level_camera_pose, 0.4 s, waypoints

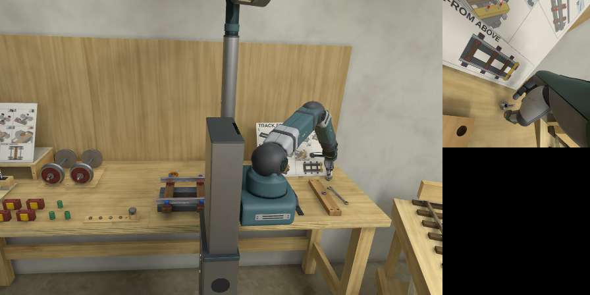R 609 743 1533, 16 98 -7, 41 0 91, 17, tips 15 25 124, 15 69 125, 7 43 74. Base. Camera 781, 1 37 93, 100 -4 0
R652686633516598493541500591017t500500500i500500500m500500500 B500500500

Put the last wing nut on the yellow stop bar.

R652691633516598493541500591017
